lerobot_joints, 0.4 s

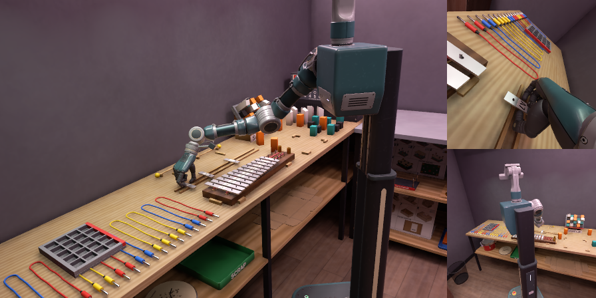R joints 35 24 -22 55 63 -61 -56, 629 -207 10, 0 1 -100, 65 76 1, 14, tips 17 26 107, 17 67 108, 7 43 74, -10 40 66, -21 39 60. Torso joints 800. Base. Camera 483 1197 670, -1 -94 -34, -100 4 -6
{"j1.pos": 34.7, "j2.pos": 24.5, "j3.pos": -21.9, "j4.pos": 55.3, "j5.pos": 62.9, "j6.pos": -61.0, "j7.pos": -56.4, "grip.pos": 15, "thumb_x.pos": 16.9, "thumb_y.pos": 26.4, "thumb_z.pos": 106.8, "index_x.pos": 17.1, "index_y.pos": 67.5, "index_z.pos": 108.0, "middle_x.pos": 6.5, "middle_y.pos": 43.1, "middle_z.pos": 74.3, "ring_x.pos": -9.7, "ring_y.pos": 40.0, "ring_z.pos": 66.3, "little_x.pos": -21.2, "little_y.pos": 38.8, "little_z.pos": 59.7, "t1.pos": 800.2, "forward.pos": 0.0, "left.pos": 0.0, "turn_left.pos": 0.0}

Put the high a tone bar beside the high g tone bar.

{"j1.pos": 34.8, "j2.pos": 24.3, "j3.pos": -22.0, "j4.pos": 55.0, "j5.pos": 62.9, "j6.pos": -60.8, "j7.pos": -56.5, "grip.pos": 7, "thumb_x.pos": 18.0, "thumb_y.pos": 31.4, "thumb_z.pos": 106.8, "index_x.pos": 18.1, "index_y.pos": 62.5, "index_z.pos": 108.0, "middle_x.pos": 6.5, "middle_y.pos": 43.1, "middle_z.pos": 74.4, "ring_x.pos": -9.8, "ring_y.pos": 40.3, "ring_z.pos": 65.7, "little_x.pos": -21.0, "little_y.pos": 38.7, "little_z.pos": 59.7, "t1.pos": 800.2, "forward.pos": 0.1, "left.pos": 0.1, "turn_left.pos": 0.0}
